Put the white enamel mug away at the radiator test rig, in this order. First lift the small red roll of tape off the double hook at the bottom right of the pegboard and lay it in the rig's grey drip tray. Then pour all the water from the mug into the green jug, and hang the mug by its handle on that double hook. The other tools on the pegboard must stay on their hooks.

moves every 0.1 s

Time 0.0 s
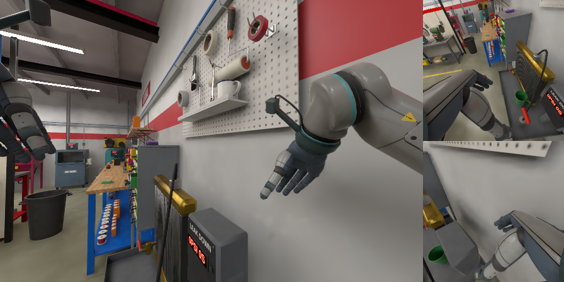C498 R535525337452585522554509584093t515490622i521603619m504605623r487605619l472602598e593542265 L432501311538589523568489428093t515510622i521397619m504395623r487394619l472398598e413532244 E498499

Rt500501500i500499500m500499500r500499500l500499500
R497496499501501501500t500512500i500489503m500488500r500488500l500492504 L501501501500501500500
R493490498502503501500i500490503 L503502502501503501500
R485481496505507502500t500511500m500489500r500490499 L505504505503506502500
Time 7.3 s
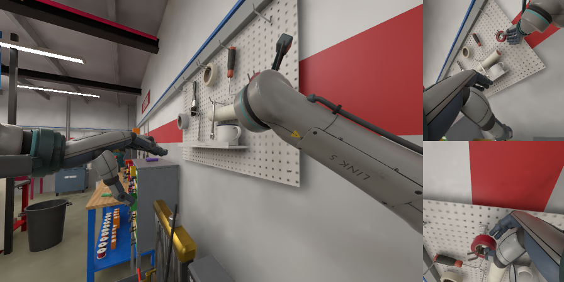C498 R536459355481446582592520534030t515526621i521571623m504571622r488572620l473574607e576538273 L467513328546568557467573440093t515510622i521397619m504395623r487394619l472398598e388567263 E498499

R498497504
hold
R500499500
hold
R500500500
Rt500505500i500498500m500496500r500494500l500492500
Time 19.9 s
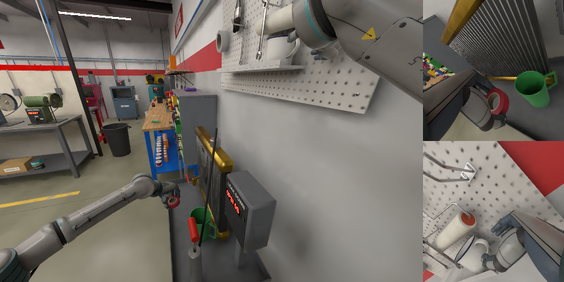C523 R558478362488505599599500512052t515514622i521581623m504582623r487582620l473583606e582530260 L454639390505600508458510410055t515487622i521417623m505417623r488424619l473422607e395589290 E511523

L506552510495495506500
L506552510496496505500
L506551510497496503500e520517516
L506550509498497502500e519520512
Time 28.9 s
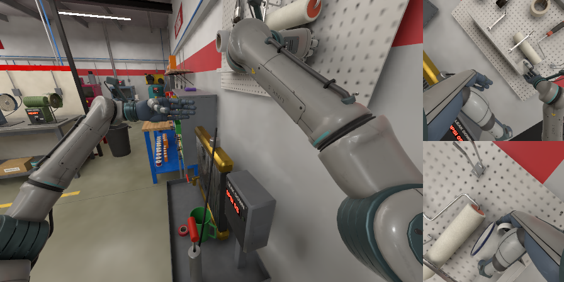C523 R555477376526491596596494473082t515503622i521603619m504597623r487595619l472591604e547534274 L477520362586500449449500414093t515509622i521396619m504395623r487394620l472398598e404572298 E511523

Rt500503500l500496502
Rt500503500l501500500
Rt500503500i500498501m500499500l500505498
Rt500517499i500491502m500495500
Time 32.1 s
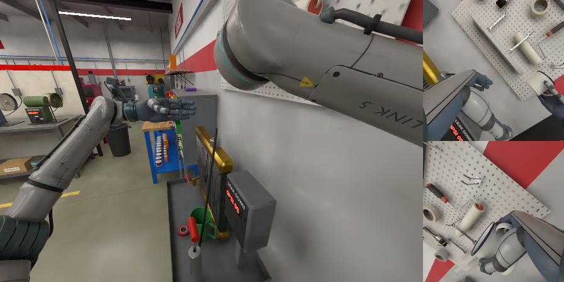C523 R529484348483492598598494516074t515507622i521597621m504595623r487595619l472590604e578526256 L477520363586500449449500414093t515509622i521396619m504395623r487394620l472398598e404572298 E511523

R470532500500482500500
R470533500500483500500
R470533500500483500500
R470533500500483500500
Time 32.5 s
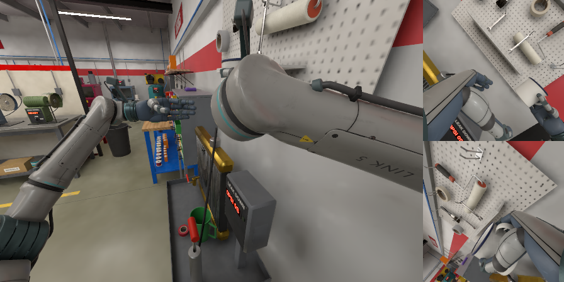C523 R515499348459491591591494541074t515507622i521597621m504595623r487595619l472590604e585532261 L477520362586500449449500414093t515509622i521396619m504395623r487394620l472398598e404572298 E511523

R470533500500483500500
R471532501500483500500
R473528501500485500500e507521516
R478524500500488500500
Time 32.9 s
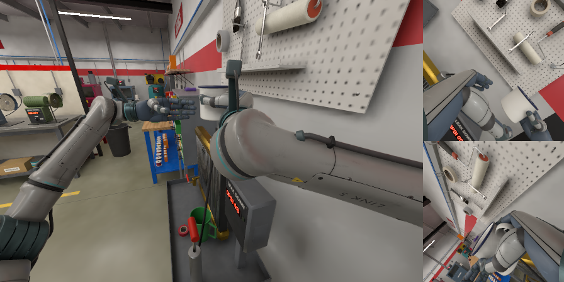C523 R502512348439491578579495561074t515507622i521597621m504595623r487595619l472590604e589541267 L477520362586500449449500414093t515509622i521396619m504395623r487394620l472398598e404572298 E511523

R484518500500491500500
R490511500500494500500
R495505499500497500500
hold
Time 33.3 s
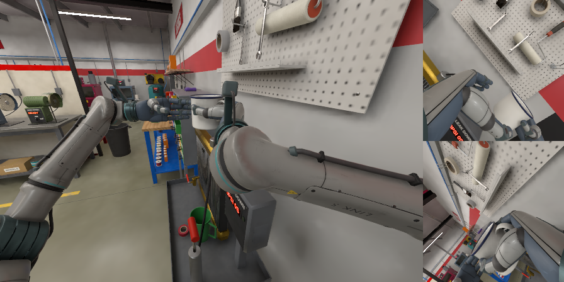C523 R498516347433491574574495567074t515507622i521597621m504595623r487595619l472590604e590545270 L477520362586500449449500414093t515509622i521396619m504395623r487394620l472398598e404572298 E511523

hold
R500499500t500537492m501485500r500495501l499499501
L501500499
L505500497
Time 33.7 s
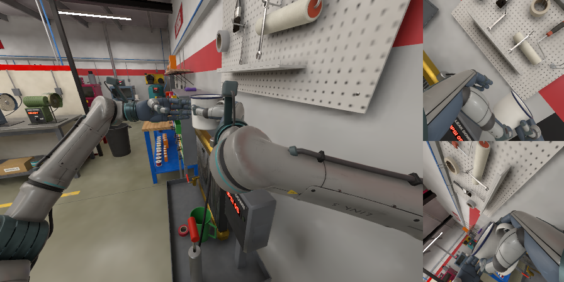C523 R498516347433491574574495567074t515507622i521597621m504595623r487595620l472590604e590545270 L477520362586500449449500414093t515509622i521396619m504395623r487394620l472398598e404572298 E511523

L510500493499501499500
L517500489498501498500
L523500485498501498500
L524499484
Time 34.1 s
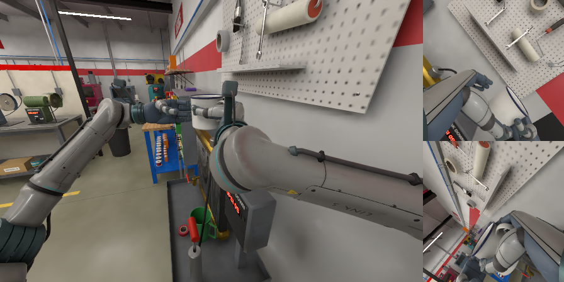C523 R498516347433491574574495567074t514507622i521597621m504595623r487595620l472590604e590545270 L485520357586497448448499414093t515509622i521396619m504395623r487394620l472398598e403573297 E511523

L522499485500501499500
L519499487
L517499490
L513499492
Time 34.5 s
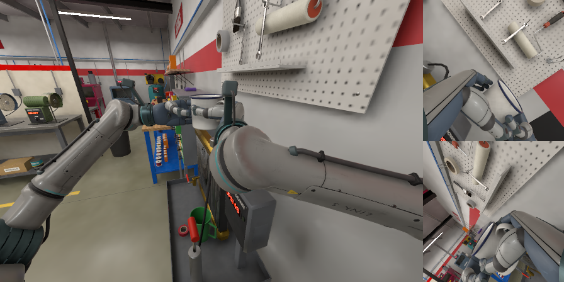C523 R498516347433491574574495567074t514507622i521597621m504595623r487595620l472590604e590545270 L493519352585496448448500415093t515510622i521396619m504395623r487394620l472398598e402573296 E511523

Rt502537491i500486502r500496500 L509500494
hold
hold
Rr500494501
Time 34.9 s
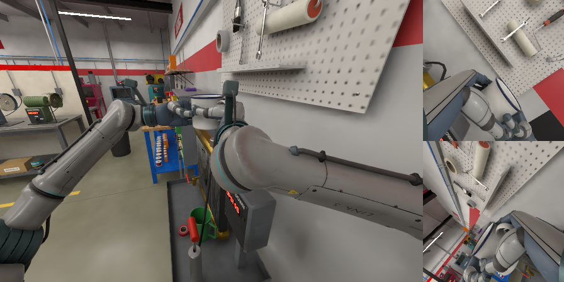C523 R498516347433491574574495567074t515507622i521597621m504595623r487595619l472590604e590545270 L495519351585496447447500415093t515510622i521396619m504395623r487394620l472398598e402572296 E511523

hold
R500500500500500500500 Lt500498501i500504502m500505500r500505500l500503502
hold
L501499499i500504501l500503502
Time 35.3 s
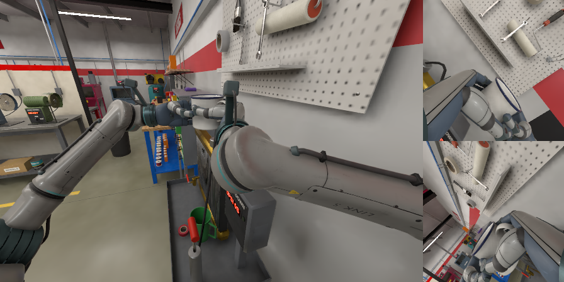C523 R498517347433492573574495567074t515507622i521597621m504595623r486595620l472590604e590545270 L495519351585496447447500415093t514510622i521400620m504399623r487399620l472401600e402572296 E511523

R499499500 Lt501499500i500504501m500504499r500504500l500504502
Lt501500500m500504500r500504500
Li501500500m500504500r500504500l500503501
Li500496499m500505500r500504500l500502501
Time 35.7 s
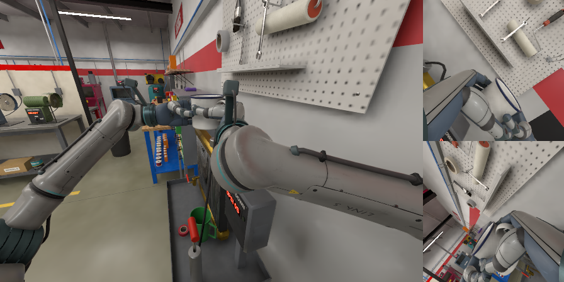C523 R498516347433492573574495567074t515507622i521597621m504595623r486595620l472590604e590545270 L495519351585496447447500415093t514511622i521402621m504403623r488404620l472405602e402572296 E511523

Lt501495501i500497499m500501500r500502500
Lt501489502i500501500m500501500
Lr500499500
Lt501491502m500502500r500501500
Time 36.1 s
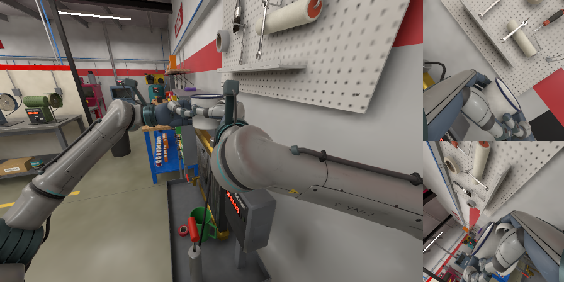C523 R498516347433492573574495567074t515507622i521597621m504595623r486595620l472590604e590545270 L495519351585496447447500415091t514508622i521402620m504402623r487403620l472406602e402572296 E511523

Lt501486501i500506502m500508500r500501500l500504502
Lt501485501
L501500500t502485501i500506502m500508500r500501500
Lt503490500i499506501m500507500r500501500
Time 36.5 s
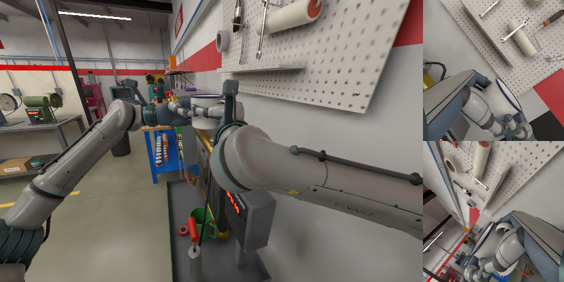C523 R498516347433492573574495567074t516507622i521597621m504595623r486594620l472590604e590545270 L495519351585496448448500415078t513498623i521405621m504406623r488404619l472410604e402572296 E511523

Lt502489500i499506501m500507500r500502500l500501500
Lt502488500i500507501m500508500
Lt502487500r500502500
Rt499537491r501496500 Lt503483499i500511502m500512500r500502500l500503501
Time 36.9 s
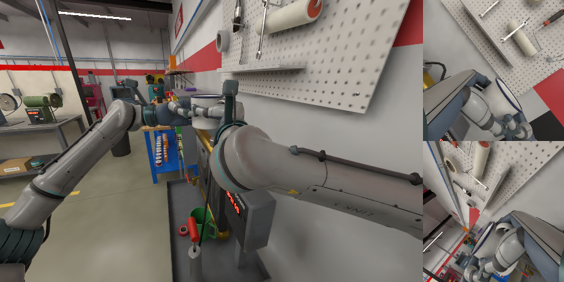C523 R498516347433492574574495567074t516507622i521597621m504595623r486594620l472590604e590545270 L495519351585496448448500415077t513498622i521406622m504406623r488406619l472411604e402572296 E511523

Lt503481499i500512502m500513500r500503500
Lt503479499l500503501
Ri501487502r501494501 Lt503477499i499513502r500503500l500496499
Lt502476498m500512499
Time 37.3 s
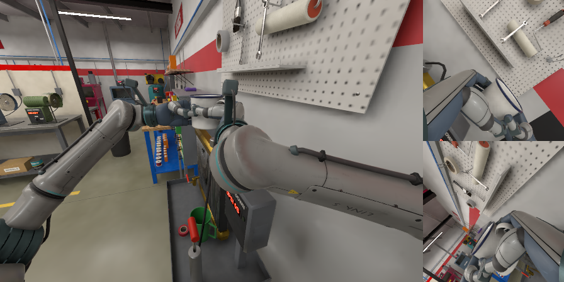C523 R498516347433492574574495567074t516507622i521597621m504595623r487594619l472590604e590545270 L495519351585496448448500415076t513498622i521407622m504407623r488408619l472410604e402572296 E511523

Rt498528495i500490502m501489500r500496501 Lt502475498i499514502m500513499r500503500l500498499
Rt499510500i500497501m500496500r500499500 Lt503473498
Rt500499500i500501500m500501500r500501500l500501500 Lt503471497r500503500l500499500
Rt500497500i500503499m500503500r500504500l500503499 Lt503470497i500514502m500513499r500504500l500496499
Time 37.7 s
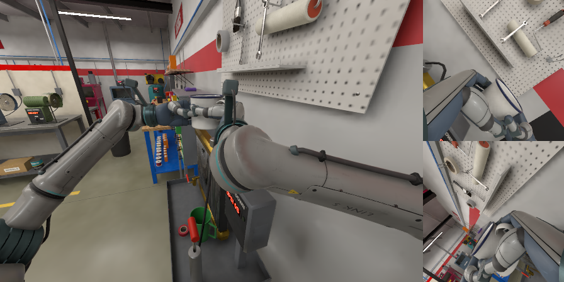C523 R498516347433491574574495567078t516504622i520598621m504596623r487595620l471590604e590545270 L495519351585496448448500415076t513498622i521407622m504408623r487409619l472408603e402572296 E511523

Rt500497500i500505499m500506500r500506500l500505498 Lt503469497i500515502l500497499
Rt500484499i500506498m500509500r500509500l501508496 Lt503467496m501514499l501500500
Rt499483499r501506500l500507496 Lt503465496i500515502r500504501l500501500
Rt499489499l500506497 Lt504464495
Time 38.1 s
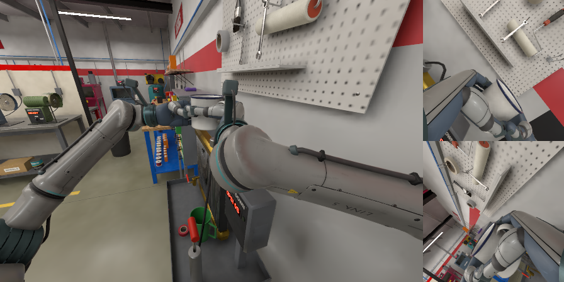C523 R498516347433491574574495567093t516488622i521604619m504605623r487604620l472599600e590545270 L495519351585496448447500415075t513499622i521408622m504409623r487409619l472408603e402572296 E511523

Rt499499500i501500500r501502500 L499499500t504462495i500516502
Rt500503500r500501500l500502499 L496499503m500514499r500503500l500497499
L493499507l500495498e503502503
L488498513e505502504
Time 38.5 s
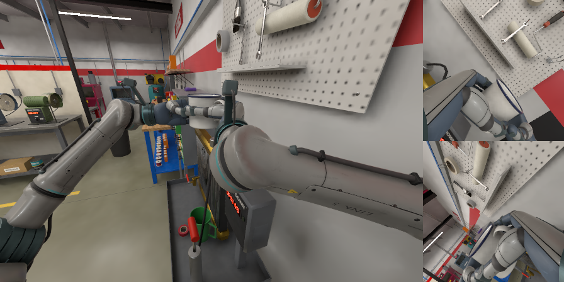C523 R498516347433491574574495567093t516490622i521603619m504605623r488605620l472601598e590545270 L493519353585497448448500415075t513499622i521409622m504409623r487409619l472404601e403572297 E511523

R500500500 L483500518499499500500t504462494l500501500e504501503
L478504520500498500500e502503502
L475512519500496500500l500499500e496504498
L473522516500494500500t503463495r501504500l500496498e487509490
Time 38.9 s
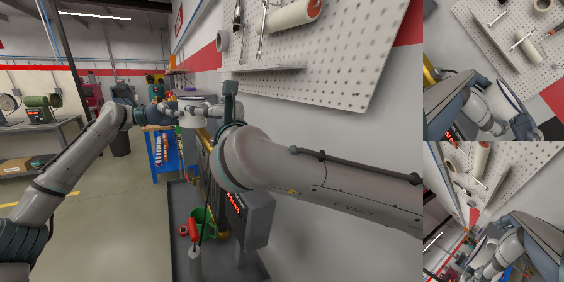C523 R498516347433491574574495567093t516490622i521603619m504605623r487605620l472602598e590545270 L483523362587496452452499413075t513499622i521408622m504409623r487409619l472404601e403574297 E511523

L473530512501492500500e482514486
L475536509501491501500l499500500
L476541507500490501500
L478544506500490500500
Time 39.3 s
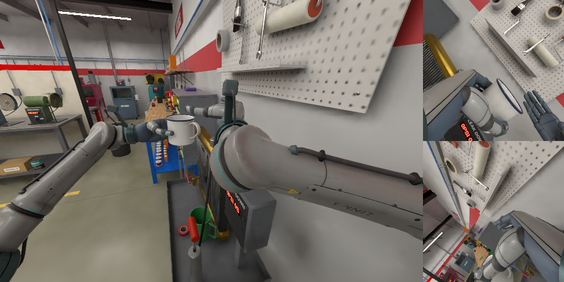C523 R498516347433491574574495567093t516490622i522603619m504605623r487605620l472602598e590545270 L472539366593497464464499407075t513499623i521409622m504409623r488410619l471403601e394580289 E511523

L481545505500490500500t503462494l500499500
L484545504500490501500
L485546504500490501500
L485547505500490500500
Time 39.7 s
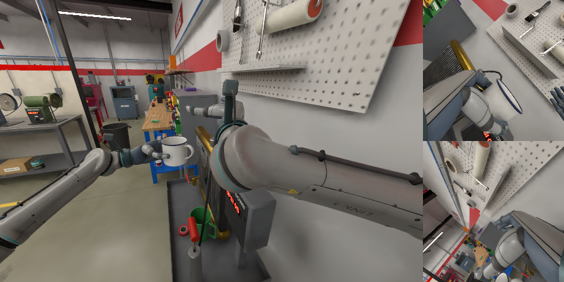C523 R498516347433491574574495567093t516490622i521603619m504605623r487605620l472602598e590545270 L466557369597498477477499403075t512499623i521409622m504409623r488409619l471402600e386584278 E511523

L486547505500491500500t504463495l501501501
L486547504500491501500
L486547504500491501500
L487545505501491500500t504462494i499515501r500504501l500501501
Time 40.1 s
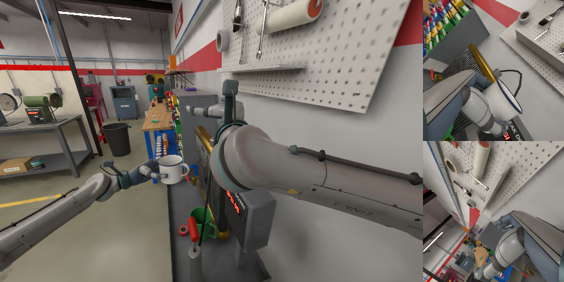C523 R498516347433491574574495567093t516490622i521603619m504605623r487605620l472602598e590545270 L460577371600499491491499400075t513499623i521409622m504409623r488409619l472403601e383586270 E511523

L490546508501491500500
L495544513500491501500
L500542517500491501500r500503500l500502501
L506538522500492500500
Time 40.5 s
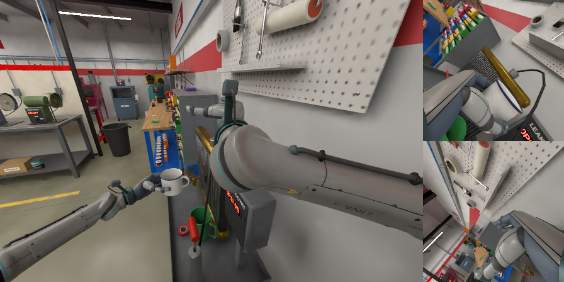C523 R498516347433491574574495567093t516490622i521603619m504605623r487605620l472602598e590545270 L457599378600499507507500400075t513499623i521408622m503409623r487409620l472405602e383588270 E511523

L511537527500492500500e512522521
L514535530500493501500
L514536531500493501500t503463495m501514499l500502501
L514534531501492500500
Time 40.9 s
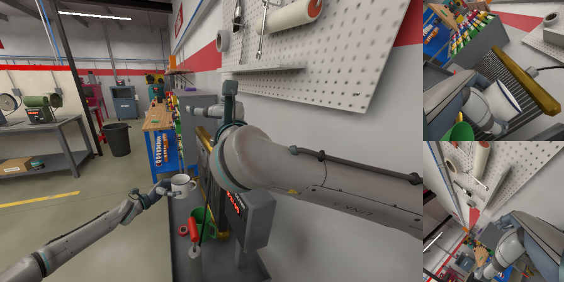C523 R498516347433492574574495567093t516490622i521603619m504605623r487605620l472602598e590545270 L463615392599500517517500401075t513499623i521408622m504409623r487409619l472406602e389598280 E511523

L514534530500492500500
L514534530500492501500t503461494i500515501l500502501
L514532529502493501500
L512531525503494503500
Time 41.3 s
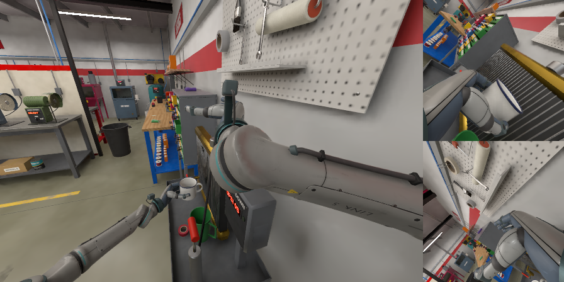C523 R498516347433491574574495567093t516490622i521603619m504605623r487605620l472602598e590545270 L469630405596501527527502404075t512499623i521408622m504409623r487409619l472409603e401611289 E511523

L508529520505495505500t503463495l500502501
L504526514509496507500
L501524508511498509500
L499522504510499509500t503462494i500514501l500502501
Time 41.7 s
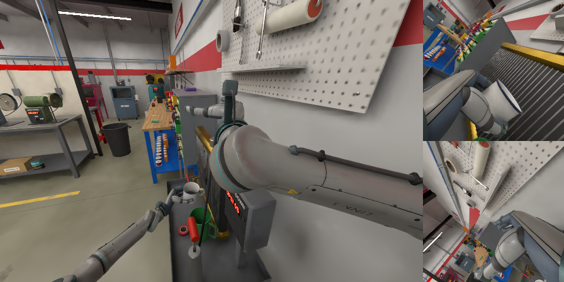C523 R498516347433491574574495567093t516490622i521603619m504605623r487605620l472602598e590545270 L470642410594508532530518406075t512499623i521408622m504409623r487409619l472410604e411619293 E511523

L499517503509500508500
L500512501507500506500
L500507501505500504500
L499504500l500502501
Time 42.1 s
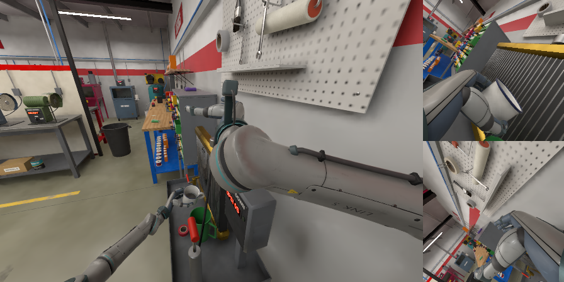C523 R498516347433491574574495567093t516490622i521603619m504605623r487605620l472602598e590545270 L470647411594513532528529408075t512498623i521408622m504408623r487409619l472412605e416622295 E511523

hold
hold
hold
hold
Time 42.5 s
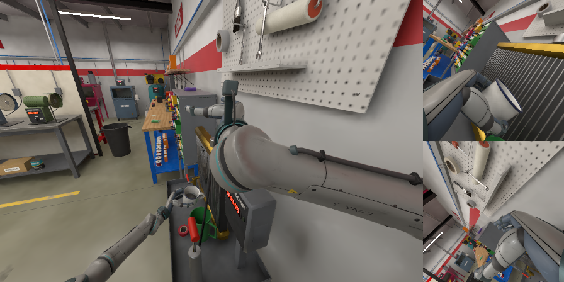C523 R498516347433491574574495567093t516490622i521603619m504605623r487605620l472602598e590545270 L469647411594513532528529408075t512498623i521408622m504408623r487409619l472413605e417622295 E511523

hold
L500498500
hold
hold
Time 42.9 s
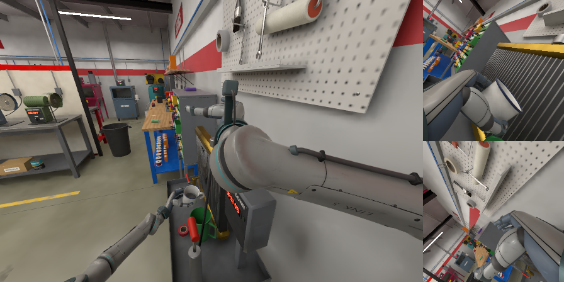C523 R498516347433491574574495567093t516490622i521603619m504605623r487605620l472602598e590545270 L469647411594513532528529408075t513498623i521408622m504408623r487409619l472413605e417622295 E511523

hold
L500499500502500502500
L500500500505500504500
L499500501508500507500
